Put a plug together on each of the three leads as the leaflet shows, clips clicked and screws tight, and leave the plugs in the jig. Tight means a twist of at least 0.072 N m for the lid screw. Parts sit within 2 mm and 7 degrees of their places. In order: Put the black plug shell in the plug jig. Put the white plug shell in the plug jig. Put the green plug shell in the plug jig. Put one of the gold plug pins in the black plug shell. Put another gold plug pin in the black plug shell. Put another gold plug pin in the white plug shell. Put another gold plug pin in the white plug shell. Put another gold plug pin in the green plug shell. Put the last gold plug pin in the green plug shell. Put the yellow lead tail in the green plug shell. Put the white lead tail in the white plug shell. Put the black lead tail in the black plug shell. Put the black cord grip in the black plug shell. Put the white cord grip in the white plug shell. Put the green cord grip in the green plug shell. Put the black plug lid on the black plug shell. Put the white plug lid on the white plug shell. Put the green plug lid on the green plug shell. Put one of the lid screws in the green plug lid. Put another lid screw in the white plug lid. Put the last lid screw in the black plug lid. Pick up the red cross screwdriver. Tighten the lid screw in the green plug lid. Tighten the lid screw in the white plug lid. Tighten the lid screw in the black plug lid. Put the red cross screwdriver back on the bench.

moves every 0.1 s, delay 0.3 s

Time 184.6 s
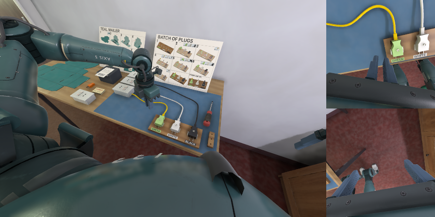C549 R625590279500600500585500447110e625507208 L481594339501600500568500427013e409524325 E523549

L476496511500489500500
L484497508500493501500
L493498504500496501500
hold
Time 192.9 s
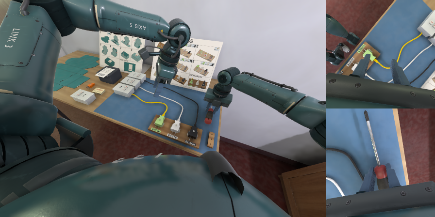C549 R564612345500600500589500454027e596550277 L494574340465593494483500599050e438508331 E523549

R494468475486541515500 L533486487493447506500
R493468474488545519500 L535485488492446504500
R493469475490545521500e534504468 L537485489491446502500
R493468477493544522500 L538485491490445500500
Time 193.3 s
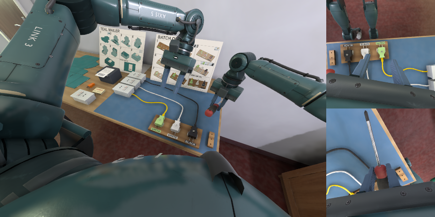C549 R562597338485598489565501424027e600545276 L507567335473588461418500557050e451507331 E523549

R494469480497542522500 L538485493491446499500e478492496
R495473483500537519500 L538485495492447497500e474487493
R497477486501530516500 L537485496493448495500
R498483490502522512500 L532486498494453494500
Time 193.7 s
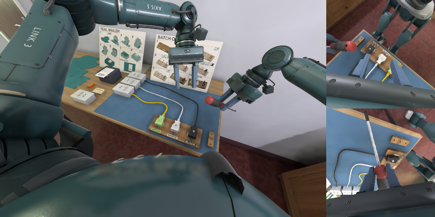C549 R560583328452588499505501400027e613547263 L523561330511581442402500481050e450507331 E523549

R499489494502515508500 L526488499495460494500
R499494497501508504500 L520492500497471496500
L513495500498481497500
L506497501499490498500
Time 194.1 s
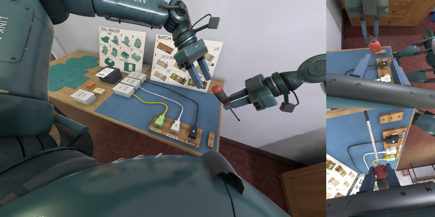C549 R559575323439576523464500407027e624549245 L538555329554574459439500421050e439501328 E523549

hold
hold
hold
L504505498
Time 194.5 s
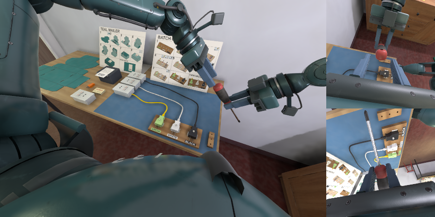C549 R558574322439575526460500408027e625549242 L542553329565570472461500408050e437496324 E523549

L509510495
L515516493
R501500500 L519520491
L521522490
L520521491
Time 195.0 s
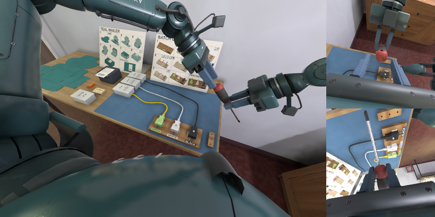C549 R558574322439575526460500408027e625549242 L544555328565570472460500408050e438497325 E523549

L516517493
L511511495
L505505497
hold
